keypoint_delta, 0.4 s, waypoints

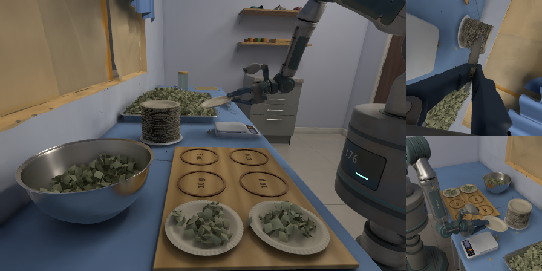R 124 170 1003, -96 27 -12, -27 -96 -4, 1. Base. Camera 342, 1 33 94, 100 -3 0

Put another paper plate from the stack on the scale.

R590551476495492541498501543 B500500500
